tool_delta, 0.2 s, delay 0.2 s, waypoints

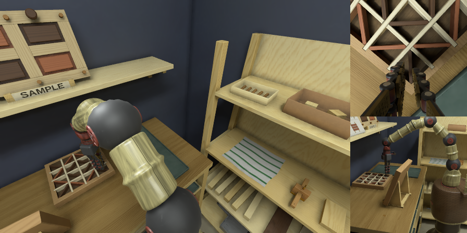R -387 693 527, 0 100 0, 7 0 100, 13. Base. Camera 774, 0 59 81, 100 0 0

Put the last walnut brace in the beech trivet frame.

R491456427500500500548 B500499500
